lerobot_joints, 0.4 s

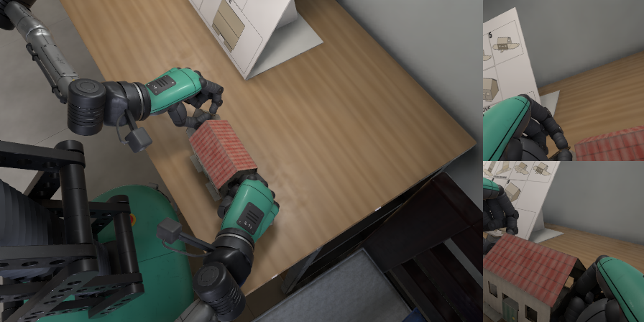R joints 4 40 -31 104 89 -30 -25, 404 -54 12, -4 64 -77, 82 46 34, 0, tips 21 44 81, 19 39 120, 6 43 74, -10 40 66, -22 39 60. L joints 15 32 -63 124 -36 -89 98, 397 68 58, 45 -9 -89, -81 -47 -36, 0, tips 19 -38 106, 19 -53 109, 7 -45 62, -10 -42 56, -22 -41 51. Torso joints 298. Base. Camera 362 -306 659, 9 41 -91, 96 -28 -3
{"right_j1.pos": 4.5, "right_j2.pos": 40.3, "right_j3.pos": -31.3, "right_j4.pos": 104.1, "right_j5.pos": 88.6, "right_j6.pos": -30.3, "right_j7.pos": -25.1, "right_grip.pos": 0, "right_thumb_x.pos": 20.9, "right_thumb_y.pos": 43.9, "right_thumb_z.pos": 80.5, "right_index_x.pos": 18.8, "right_index_y.pos": 39.4, "right_index_z.pos": 120.5, "right_middle_x.pos": 6.0, "right_middle_y.pos": 43.1, "right_middle_z.pos": 74.4, "right_ring_x.pos": -9.9, "right_ring_y.pos": 40.3, "right_ring_z.pos": 66.4, "right_little_x.pos": -22.3, "right_little_y.pos": 38.6, "right_little_z.pos": 60.0, "left_j1.pos": 14.8, "left_j2.pos": 31.8, "left_j3.pos": -63.1, "left_j4.pos": 124.4, "left_j5.pos": -36.0, "left_j6.pos": -88.6, "left_j7.pos": 97.7, "left_grip.pos": 0, "left_thumb_x.pos": 18.7, "left_thumb_y.pos": -37.7, "left_thumb_z.pos": 106.5, "left_index_x.pos": 18.7, "left_index_y.pos": -53.4, "left_index_z.pos": 109.1, "left_middle_x.pos": 6.5, "left_middle_y.pos": -45.2, "left_middle_z.pos": 62.3, "left_ring_x.pos": -10.0, "left_ring_y.pos": -42.1, "left_ring_z.pos": 56.1, "left_little_x.pos": -21.8, "left_little_y.pos": -41.3, "left_little_z.pos": 51.1, "t1.pos": 297.5, "forward.pos": 0.0, "left.pos": 0.0, "turn_left.pos": 0.0}

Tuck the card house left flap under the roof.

{"right_j1.pos": 4.4, "right_j2.pos": 39.9, "right_j3.pos": -31.5, "right_j4.pos": 103.1, "right_j5.pos": 88.7, "right_j6.pos": -30.3, "right_j7.pos": -26.1, "right_grip.pos": 0, "right_thumb_x.pos": 20.9, "right_thumb_y.pos": 44.0, "right_thumb_z.pos": 80.6, "right_index_x.pos": 16.9, "right_index_y.pos": 43.7, "right_index_z.pos": 122.4, "right_middle_x.pos": 6.0, "right_middle_y.pos": 43.2, "right_middle_z.pos": 74.3, "right_ring_x.pos": -10.2, "right_ring_y.pos": 39.8, "right_ring_z.pos": 66.7, "right_little_x.pos": -22.3, "right_little_y.pos": 38.6, "right_little_z.pos": 60.0, "left_j1.pos": 15.0, "left_j2.pos": 32.7, "left_j3.pos": -63.8, "left_j4.pos": 124.5, "left_j5.pos": -36.4, "left_j6.pos": -86.1, "left_j7.pos": 97.8, "left_grip.pos": 0, "left_thumb_x.pos": 18.2, "left_thumb_y.pos": -43.4, "left_thumb_z.pos": 103.7, "left_index_x.pos": 20.6, "left_index_y.pos": -44.4, "left_index_z.pos": 103.4, "left_middle_x.pos": 6.5, "left_middle_y.pos": -44.4, "left_middle_z.pos": 62.8, "left_ring_x.pos": -10.4, "left_ring_y.pos": -41.6, "left_ring_z.pos": 56.7, "left_little_x.pos": -21.1, "left_little_y.pos": -40.4, "left_little_z.pos": 51.8, "t1.pos": 297.1, "forward.pos": -0.1, "left.pos": 0.0, "turn_left.pos": 0.0}
